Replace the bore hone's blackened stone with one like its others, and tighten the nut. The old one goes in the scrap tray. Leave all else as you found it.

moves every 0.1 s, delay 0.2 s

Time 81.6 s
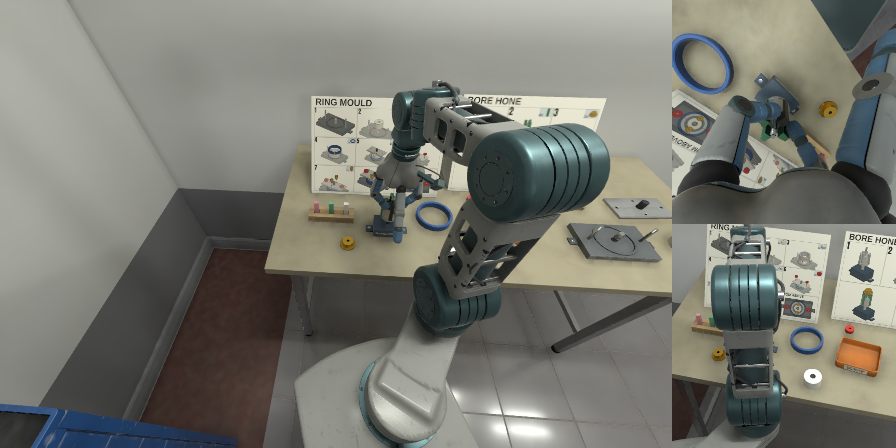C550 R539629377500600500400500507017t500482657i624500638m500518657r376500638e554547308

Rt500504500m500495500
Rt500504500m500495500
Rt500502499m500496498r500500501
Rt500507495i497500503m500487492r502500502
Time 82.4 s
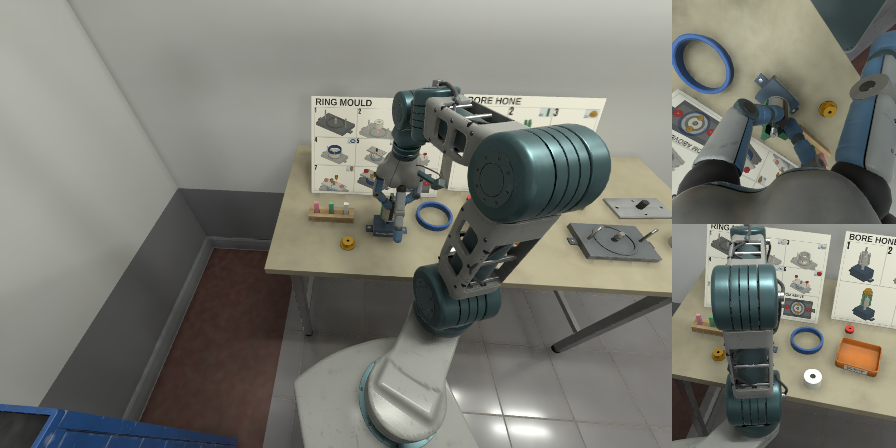C550 R539628377500600500400500507005t500487656i620500641m500511657r380500641e554547308

R503466500i493500505r507500505
R508466500i493500505r507500505
R520474499500501500500i493500505r507500505
R536487498499502500500i493500504r507500504
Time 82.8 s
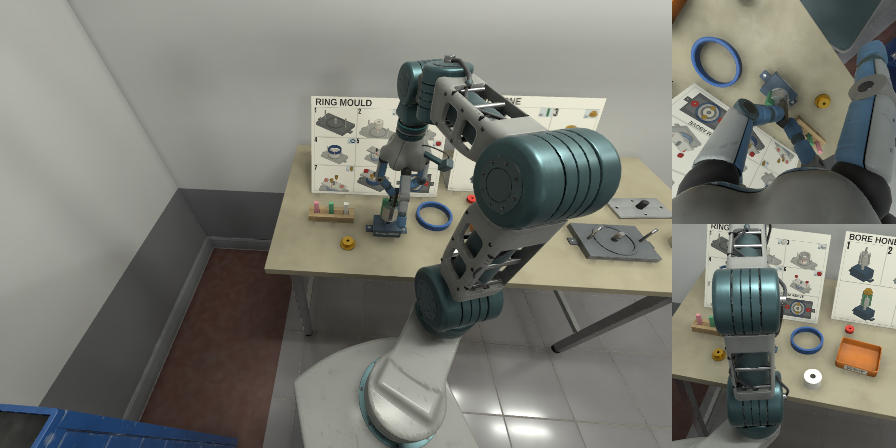C550 R540615377500600500400500507005t500487656i612500648m500511657r388500647e555547306

R548499498499502500500i495500503r507500504
R556508499500502500500i496500502r508500504
R558512498500503500500i496500502r507500504
R559513498500503500500
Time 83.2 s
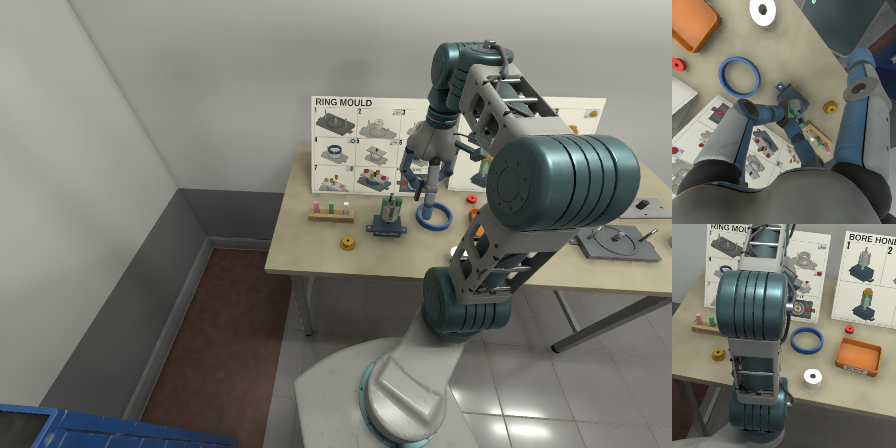C550 R556610376500600500400500510005t500487656i604500653m500511657r396500652e557547304

R559512498500503499500i496500502r503500502
R559512498500503499500
R558513498501503499500
R559513498501503499500i497500501
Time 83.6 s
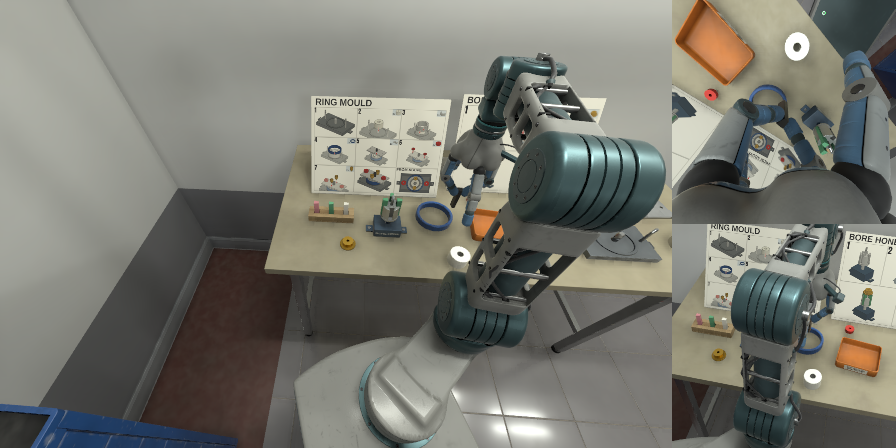C550 R581616375499600499401499514005t500487656i600500655m500511657r402500656e564547305

R559513498500503499500
R558516498500503499500
R550522499
R539530499501502499500
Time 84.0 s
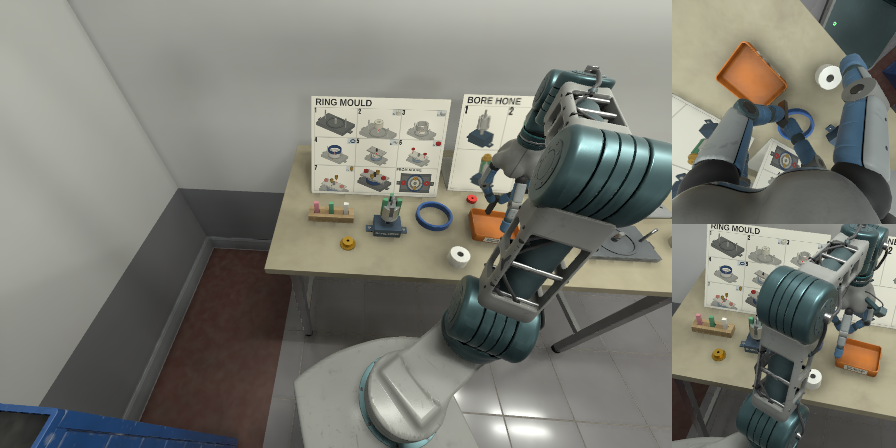C550 R606621374499600499402499518005t500487656i597500656m500511657r402500656e573549310

R525531500
R511526501
R502515501
R499506500
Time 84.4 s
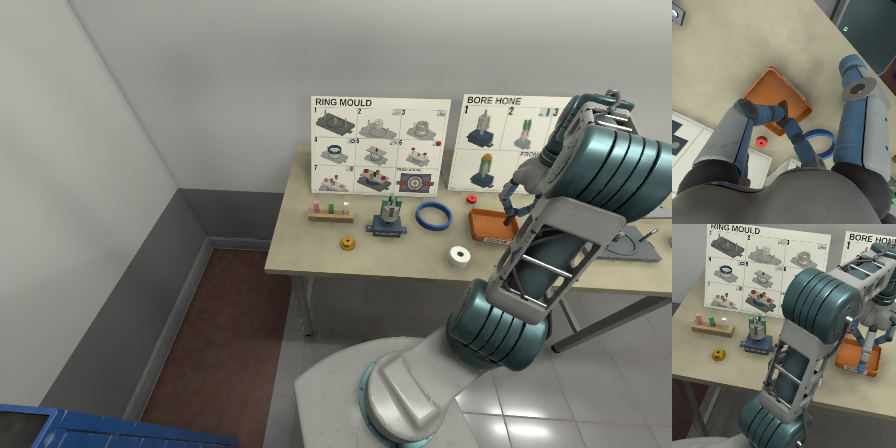C550 R621633373499600500402499520005t500487656i597500656m500511657r402500656e582552315

R499501500
hold
hold
hold
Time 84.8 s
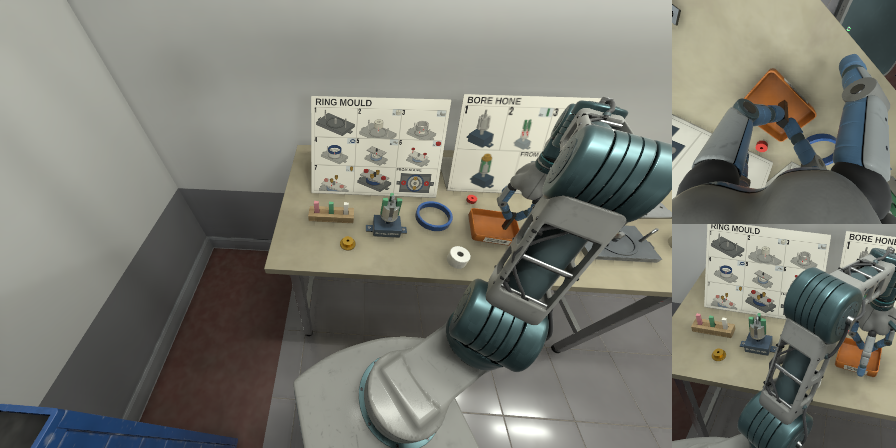C550 R621636374500600500402500520005t500487656i597500656m500511657r402500656e582552315

R500500500
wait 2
R498507500
R497515499
R496520499
R495520498
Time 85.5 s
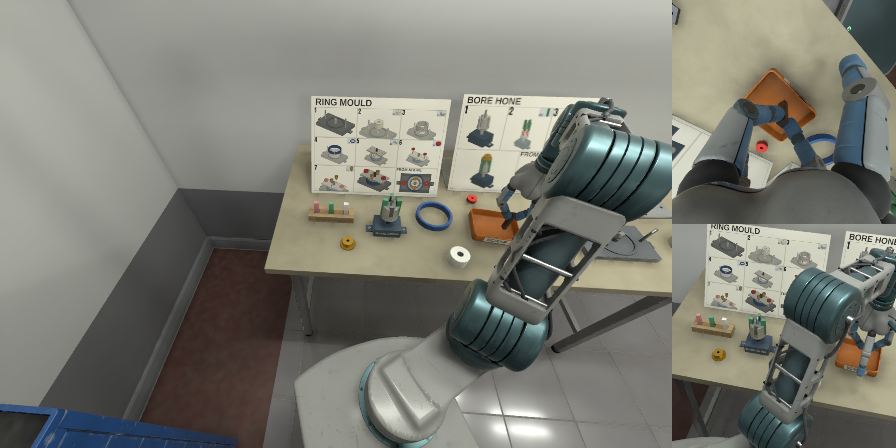C550 R621637374500600500402500520005t500487656i597500656m500511657r402500656e582553316

R496516499
R497511501
R500506508
R502503516
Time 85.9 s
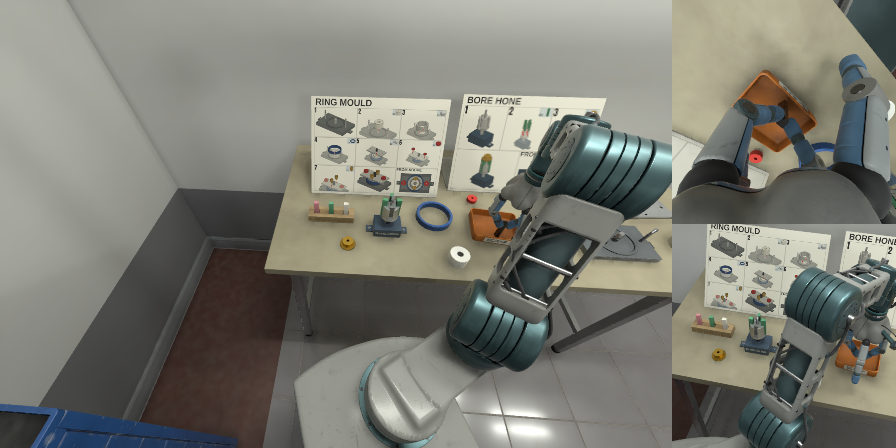C550 R619645373500600500402500520005t500487656i597500656m500511657r402500656e583553317

R504503520
R504507519
R504512518
R503514515t500510495m500485491
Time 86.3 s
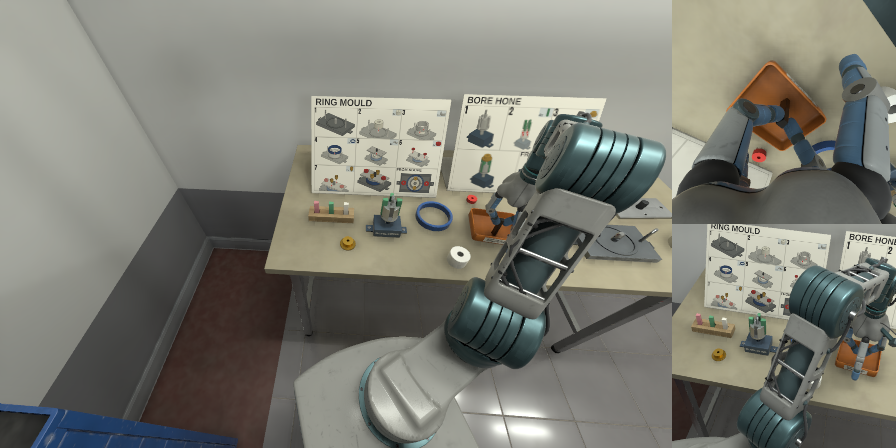C550 R620647379500600500402500520004t500487656i597500656m500511656r402500656e584555322

R502510509t500503499m500495498
R501503503t500499500m500501500
Rt500497500m500504500
Rt500495500m500505500
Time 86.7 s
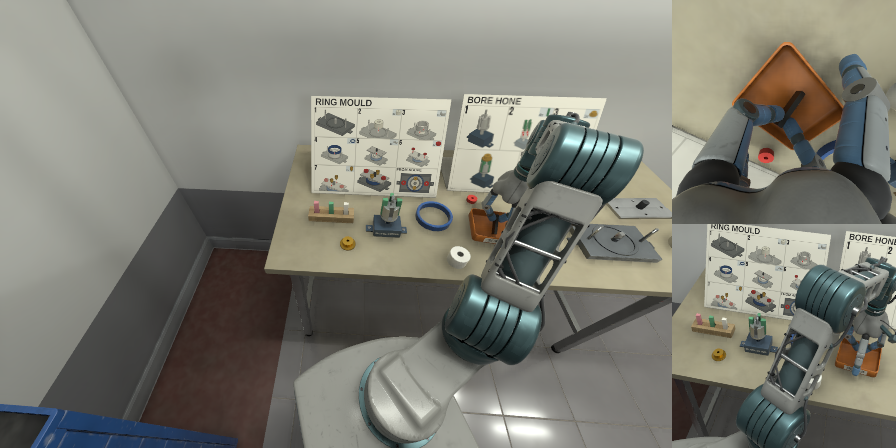C550 R621651385500600500402500520005t500487656i597500656m500511656r402500656e586559328

Rt500491500i513500493m500510500r487500493
Rt500494501i515500492r485500491
Ri515500491m500506501r485500491
Ri514500490r487500491
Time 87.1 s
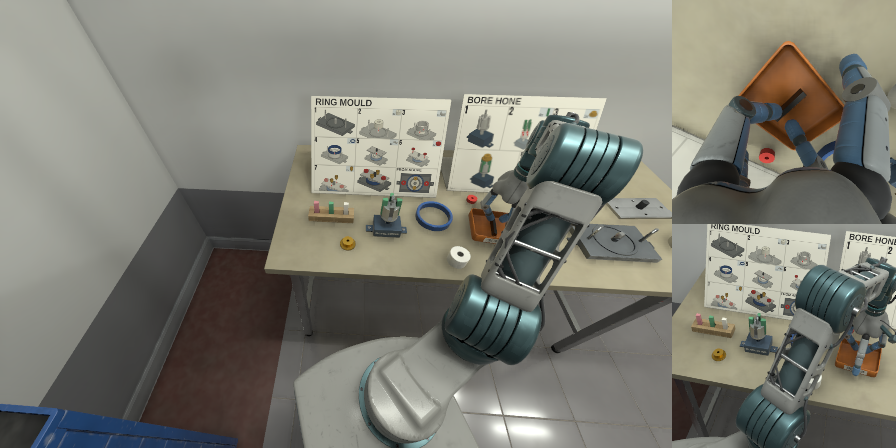C550 R621651385500600500402500520016t500481657i599500655m500517657r400500655e586559328

R499494500t500498500i513500490m500502501r488500491
R497485501500499500500m500502500
R486478504500494500500i506500495r494500495e494495494
R471476508500488500500
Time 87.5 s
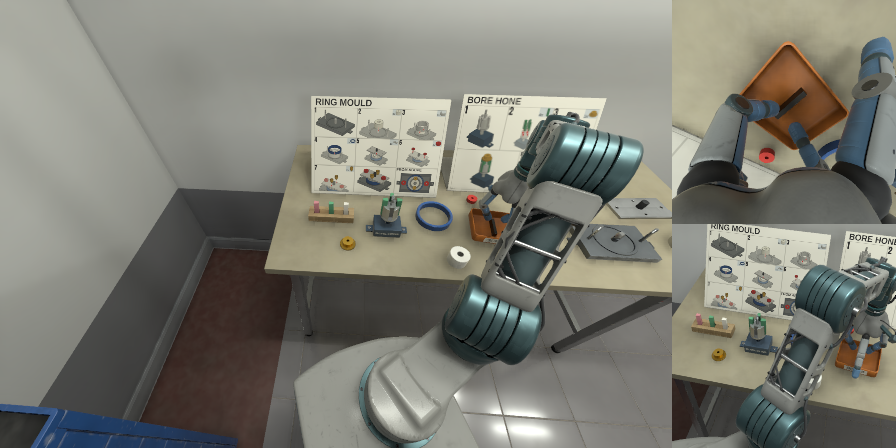C550 R621650385500600500402500520026t500478657i618500643m500522657r382500643e586559327

R457476511500483500500
R448477514500479500500
R443477514499477501500
R443478514499476501500
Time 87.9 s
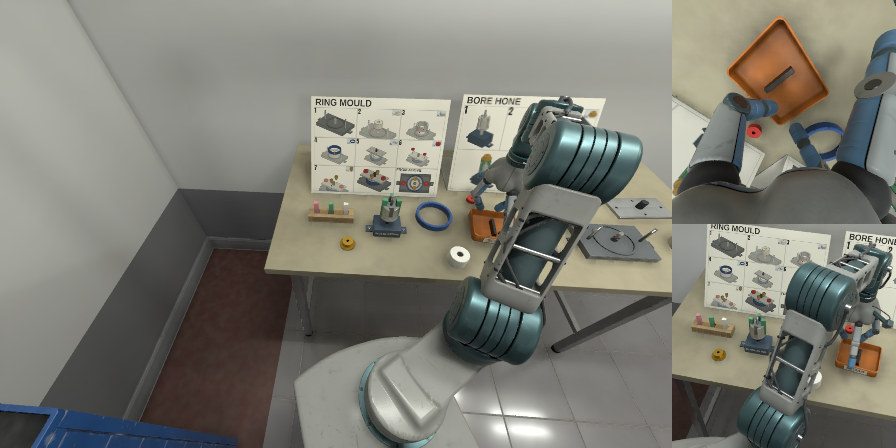C550 R610640388500600501400500505029t500476657i624500639m500524657r377500639e580556325

R442479514500476500500
R441481513500476500500
R441483511500476501500
R440485511500476501500
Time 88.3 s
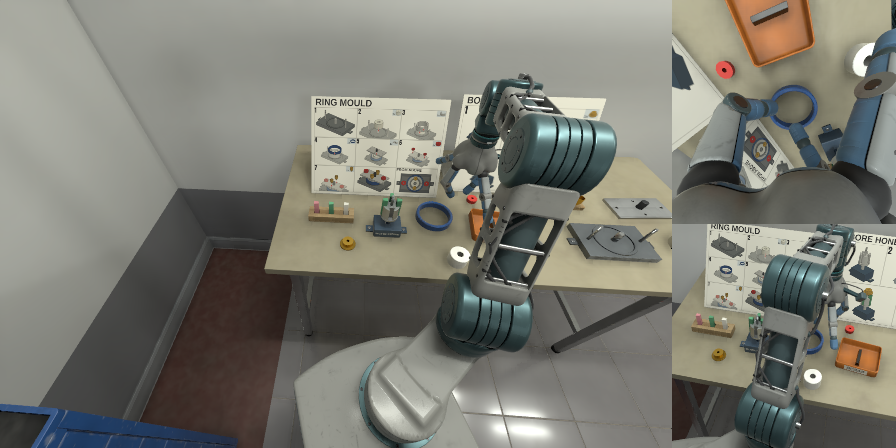C550 R586631394500600500405500470029t500476657i624500638m500524657r376500638e569552325

R439487509500476500500
R438490506499475500500
R438493504500475500500
R438496502500475501500
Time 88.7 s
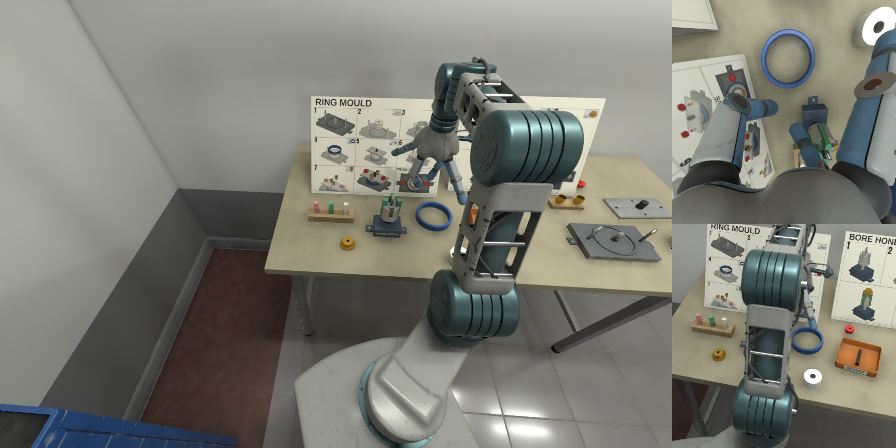C550 R560624398500600500421500439029t500476657i624500638m500524657r376500638e560551326

R437499499500475501500
R438503496500476500500
R438507493500476500500
R439510491500476500500
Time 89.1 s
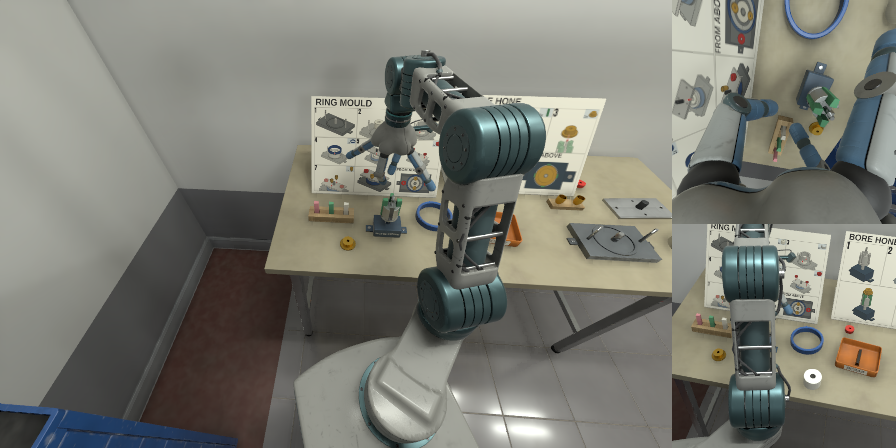C550 R537622399500600500445500417029t500476657i624500638m500524657r376500638e550551329

R444514490500478501500e480505507
R451519491500481501500
R466522494500487501500
R482521497500493500500
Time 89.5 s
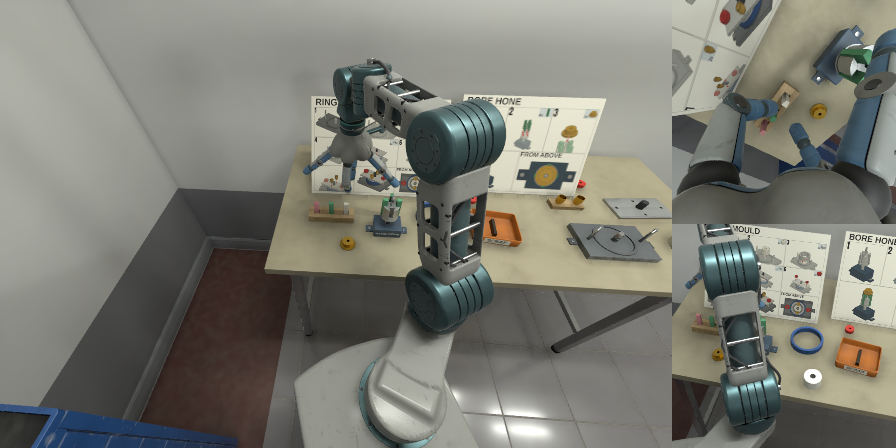C550 R508627396500600500481500402029t500476657i624500638m500524657r376500638e540552332

R495515499
R500507500
hold
hold
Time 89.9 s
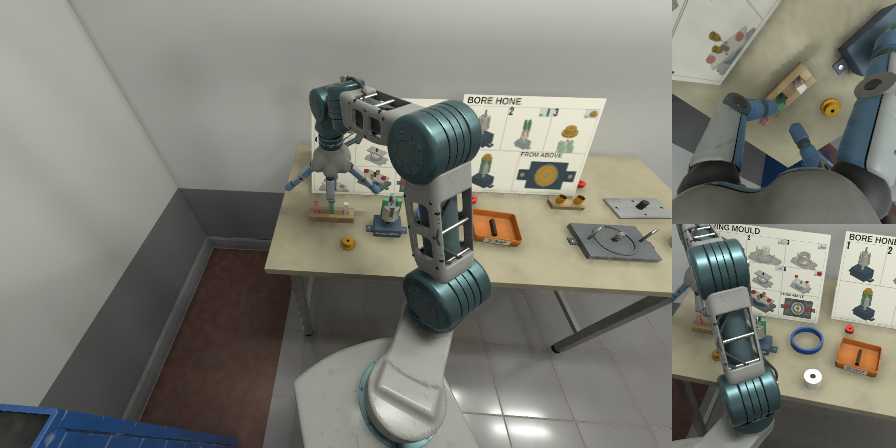C550 R499635394501600500494500400029t500476657i624500638m500524657r376500638e535554334

hold
hold
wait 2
R500507500t500502499m500497499
R499514500t500506498i497500503m500491497r502500502
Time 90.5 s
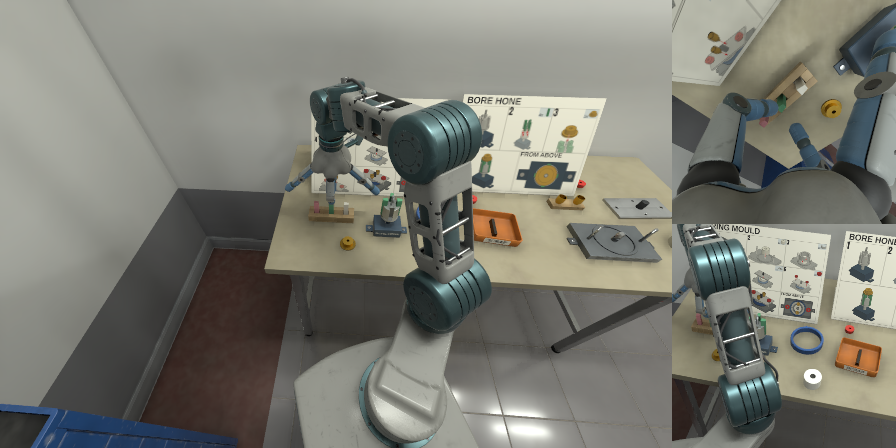C550 R499635394500600500494500400029t500476657i624500638m500524657r376500638e535554334

R499519501500501501500t500502499i499500500m500497499r500500499
R499520501t500505498i497500503m500492497r502500502
R500516501500501500500t500498502i502500498m500504502r499500499
R499510501t500501502m500500502
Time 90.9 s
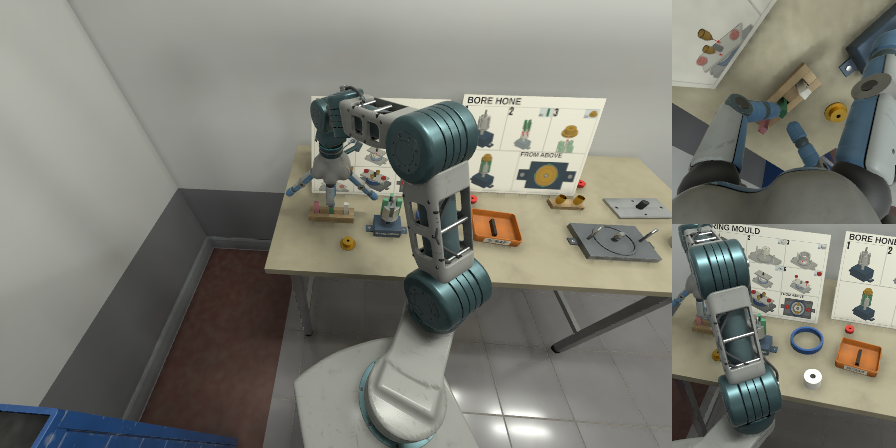C550 R499641395500600500493500400020t500480656i623500640m500519656r377500639e535555335

R499505500t500501502i502500498m500500503
R500503500t500504500m500497501
Rt500505500m500495500
R500501500t500505500m500494500
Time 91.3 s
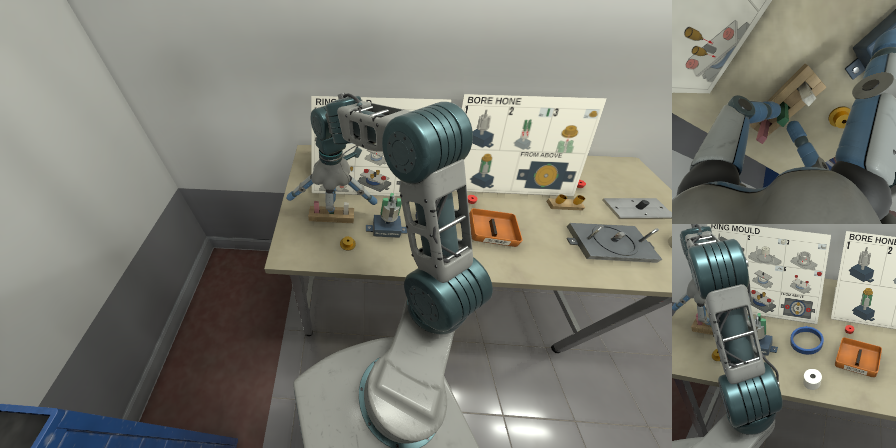C550 R498645395500600500492500400018t500481658i624500638m500518658r376500639e534556337

Rt500505500m500495500
Rt500505500m500495500
Rt500503499m500496498
Rt500507495i496500504m500487492r502500502
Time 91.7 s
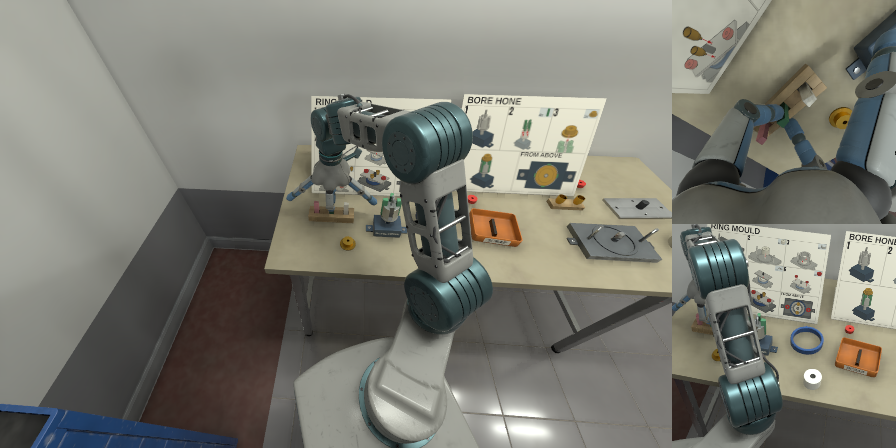C550 R498646395500600500492500400008t500486658i624500638m500514658r376500639e534556337

Rt500512492i493500506m500479487r505500505
R500494500t500514491m500478486r507500506
R500483500i493500505r507500506
R502469499500502500500i493500505r507500506
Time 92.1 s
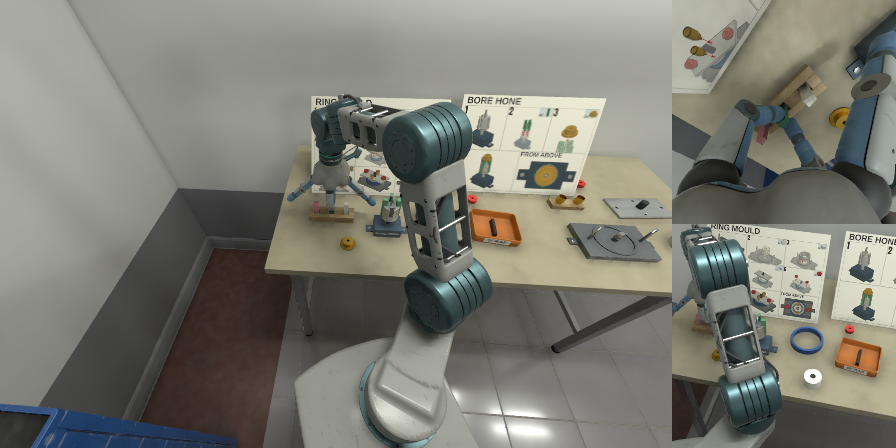C550 R498646395500600500492500400005t500488657i619500642m500512657r379500641e534556337

R506455498500506500500t500513493i493500505r507500505
R514451494500515500500i493500505
R525457489500527500500i493500505r504500503
R537466484499540500500i493500504r506500504
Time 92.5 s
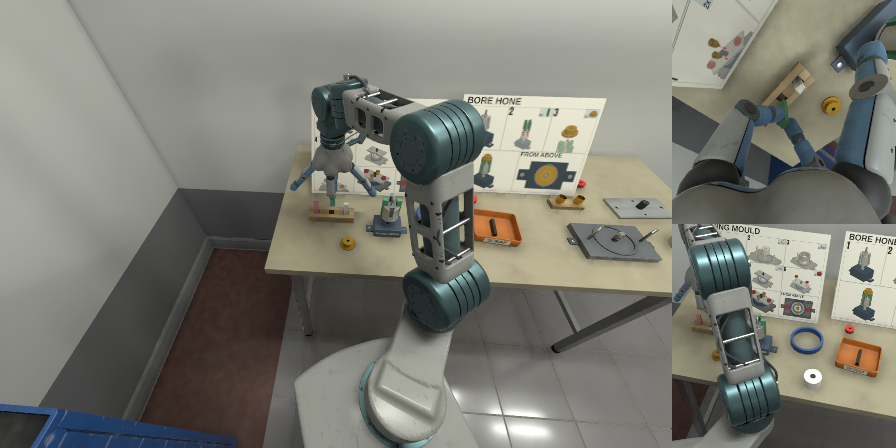C550 R500631394499600500486500401004t500488656i611500648m500512657r388500648e536553333

R547474480499551500500i493500504
R552479478499556500500r502500501
R553480477499558500500i495500503r501500500
R550482478499554500500r501500500e524496471
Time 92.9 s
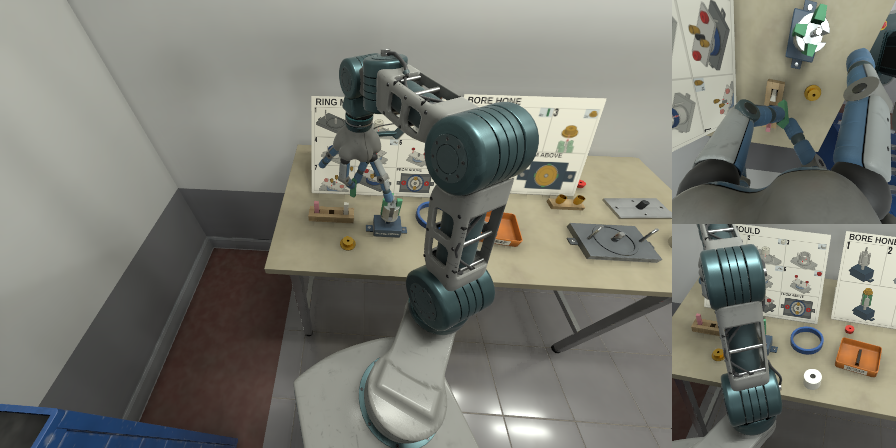C550 R516617387499600501431500428004t500488656i603500653m500512657r394500652e545549323

R543486481498547499500r504500502
R533495486498535499500i499500500r505500503
R519507492499522500500r506500503
R509516496500511500500
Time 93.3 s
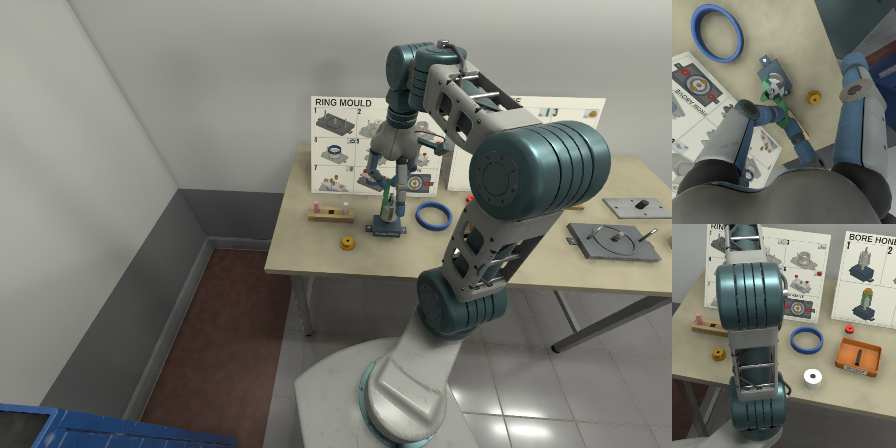C550 R536611378500600500400500493004t500488656i599500655m500512657r396500653e554547310

R504519498i498500501
R501515499r503500501
R500508500
hold
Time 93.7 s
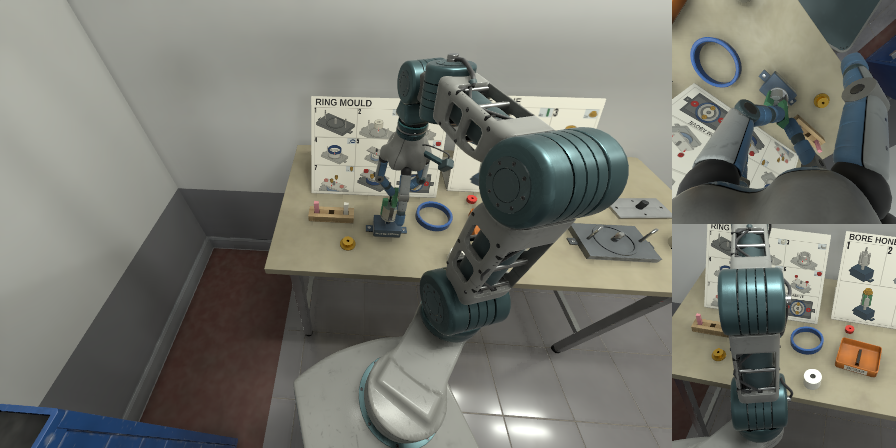C550 R539616377500600500400500508004t500488656i599500655m500512657r401500655e556547306

hold
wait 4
R499502500
R498504501
R498505500
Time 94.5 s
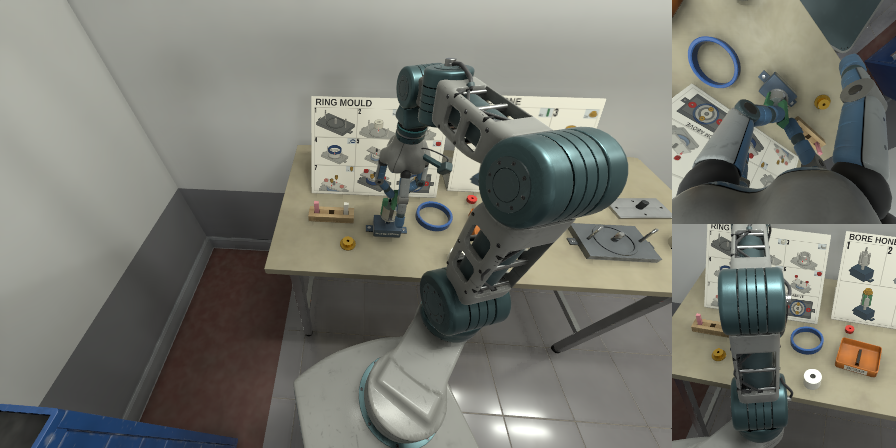C550 R539618377500600500400500507004t500488656i597500656m500512657r403500656e556547307

R499505500
R500505500
R500505500
R500504500
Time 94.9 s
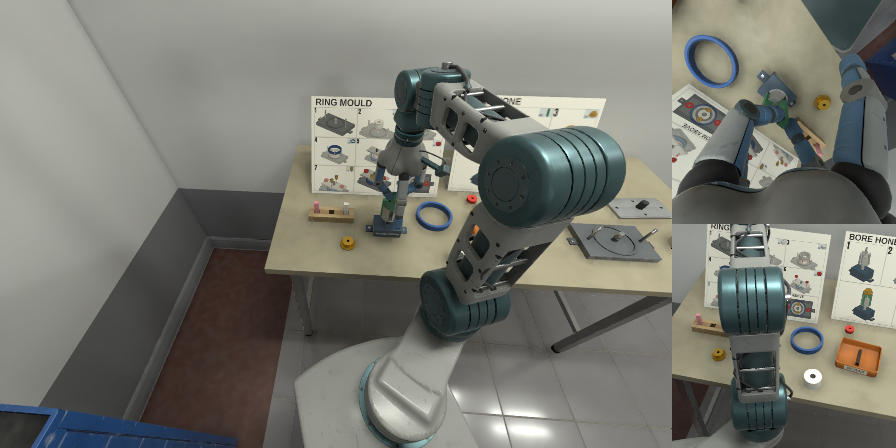C550 R539620377500600500400500507004t500488656i597500656m500512657r403500656e556547307

hold
hold
hold
R501506500
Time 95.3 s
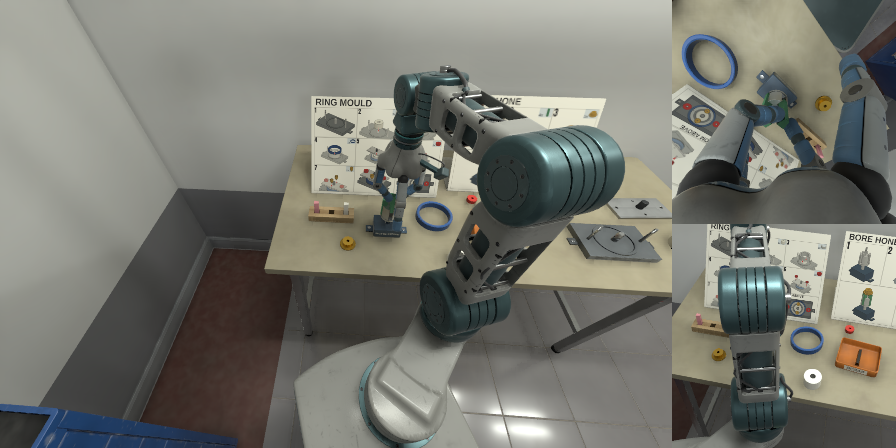C550 R539622377500600500400500507004t500488656i597500656m500512657r403500656e556547307

R501513500t500512493m500478486
R500517500
R500516500
R500512500
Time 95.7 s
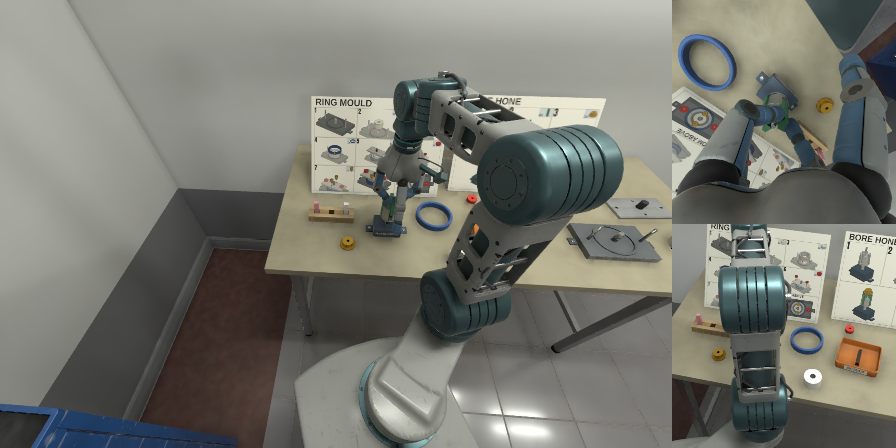C550 R539625377500600500400500507004t500488656i597500656m500511657r403500656e556547308

R500508500
R500504500
hold
hold
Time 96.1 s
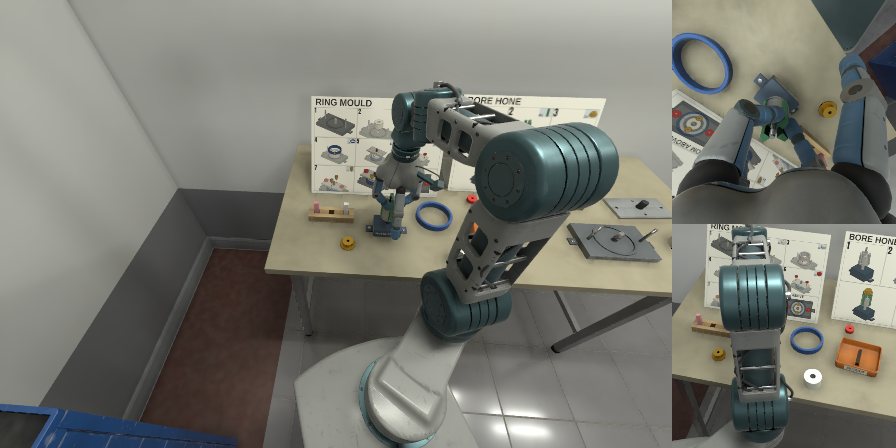C550 R539630377500600500400500507004t500488656i597500656m500511657r403500656e556547309

Rt500506497m500489494
R500499500t500501500m500501500
Rt500498500m500502500
R500497500t500496500m500504500
R500488500t500491500i508500496m500508500r492500496
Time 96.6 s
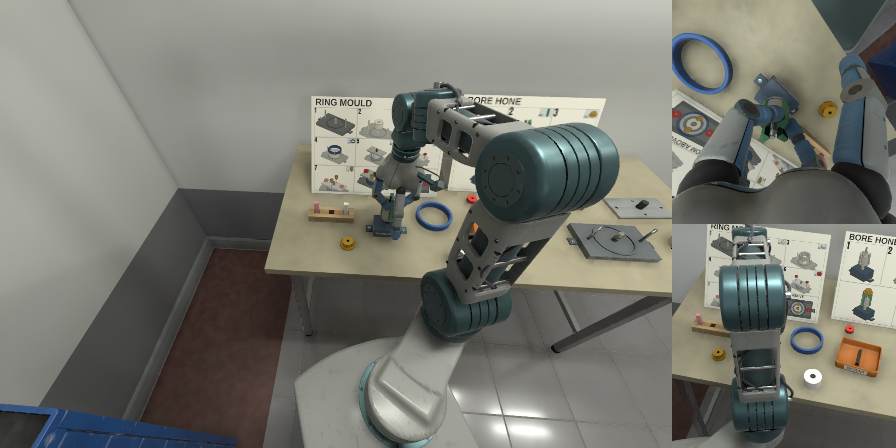C550 R539630377500600500400500507007t500487657i597500656m500513657r403500656e556547309

R498480499t500492500i515500491m500509500r483500490
R491479497499503500500i520500487m500506500r482500489
R483483495499506500500i517500488r483500488
R480490494500506500500i512500491r488500491
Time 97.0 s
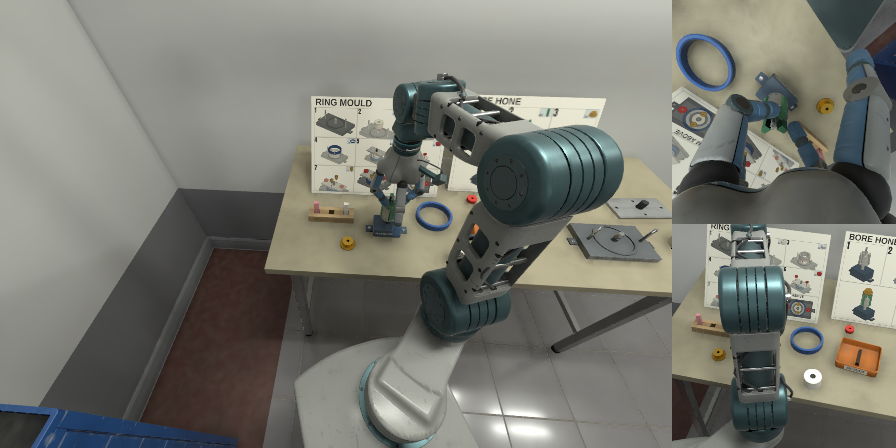C550 R538624377500600500400500508023t500479657i607500651m500521657r393500650e556547308

R481496494500505500500i508500494r491500493
R489500497500504500500t500500501r496500497
Rr497500498
R500500500i501500499
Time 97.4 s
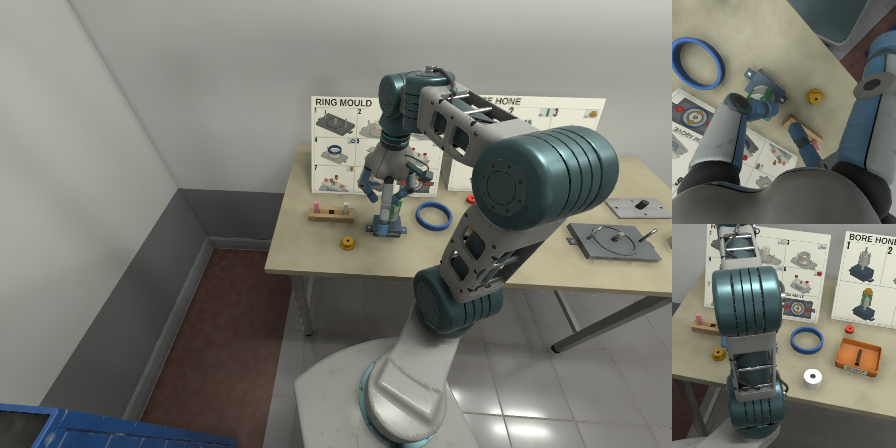C550 R531620374500600500401500516026t500478657i622500640m500522657r378500639e554547306

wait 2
Rt500496501i499500501m500504502r502500501
Rt500480506i492500507m500521506r509500507
Rt500457506i481500514m500546507r519500514
Rt500443500i474500516m500560500r525500516
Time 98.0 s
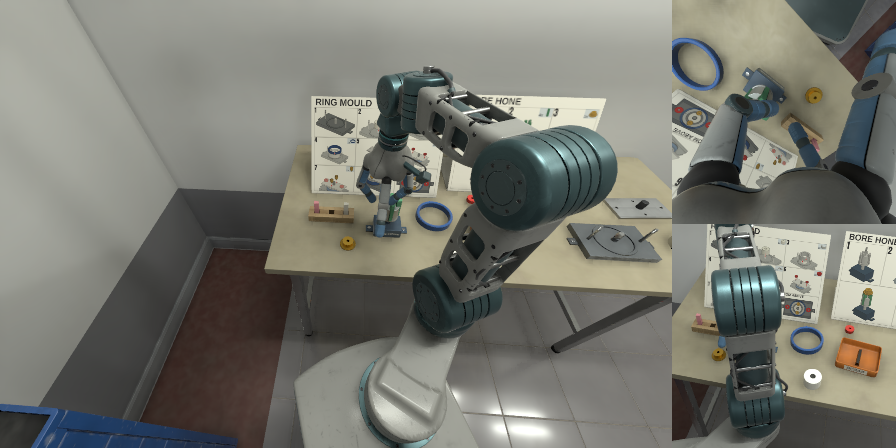C550 R530621374500600500401500517027t500477658i624500639m500523658r376500638e554547306

Rt500452494i477500513m500552494r522500513
Rt500471493
Rr507500503
hold
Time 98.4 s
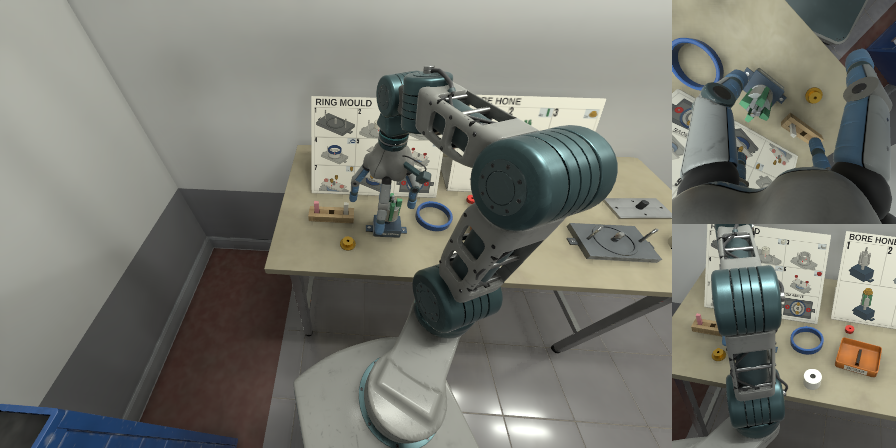C550 R531621374500600500401500517142t500419661i600500655m500579662r400500654e554547306

Ri499500500
R498501499t500512500i488500500m500489500r512500500
R496504498499501500500i488500500
R492508497499502500500t500511500i489500500m500489500r511500500
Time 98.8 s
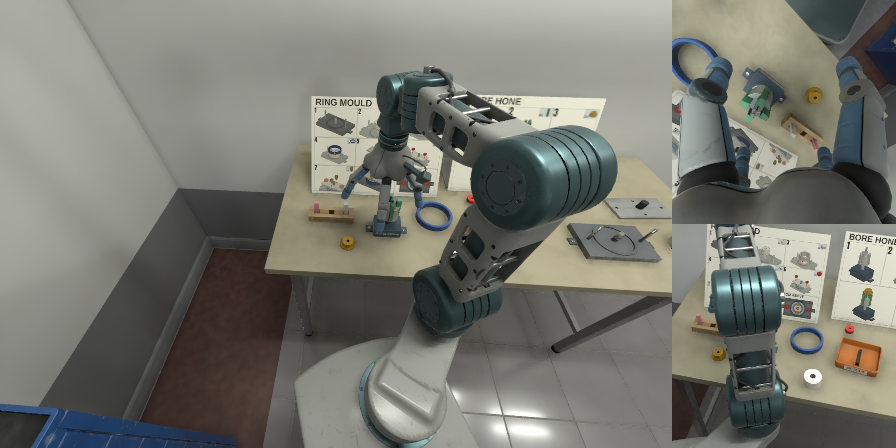C550 R530621374500600500401500517160t500407657i594500658m500593658r407500658e554547306

R489511497500503500500t500511499i490500499m500490499r510500499
R486513496500504500500t500511500i490500500m500490500r511500500
R484516495500505500500t500511500i489500500m500489500r511500500
R482519495500506500500t500512500i489500500m500489500r512500500
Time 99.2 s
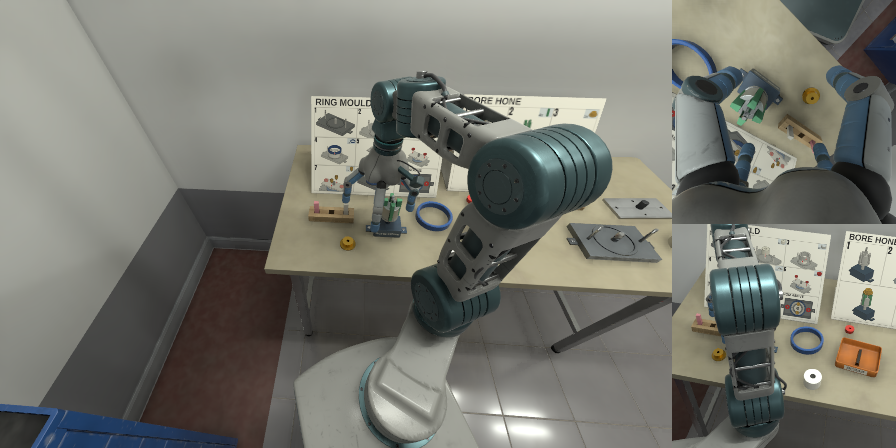C550 R527624373500600500402500520138t500422658i580500658m500580658r421500658e553547307

R480520494500506500500t500512500i489500500m500489500r511500500
R479521493500507500500t500512500i489500500m500489500r511500500
R479521493500507500500t500512500i489500500m500489500r511500500
R481520494500506500500t500512500i489500500m500489500r512500500
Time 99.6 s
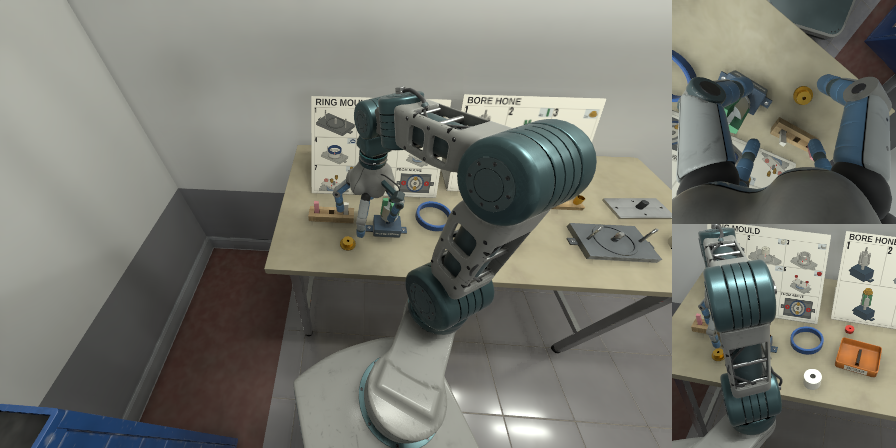C550 R520631371500600500404500528110t500438658i566500658m500566658r434500658e551547309

R485518495500504501500t500512500i489500500m500489500r512500500
R489517496500503501500t500512500i488500500m500488500r512500500
R493515497500502500500t500512500i488500500m500488500r512500500
R496511499t500505500i487500500m500487500r513500500
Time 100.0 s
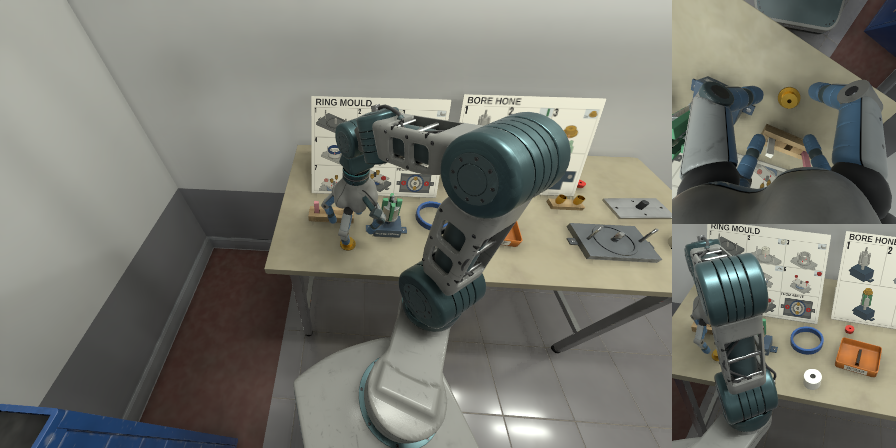C550 R512640369500600499407500536082t500453658i554500658m500554658r448500658e547547312

R499508500t500502500i491500500r508500500
R500505500t500506499i493500498m500493498r507500498
Rt500503500i495500500m500495500r504500500
Rt500505499i491500498m500491498r509500498
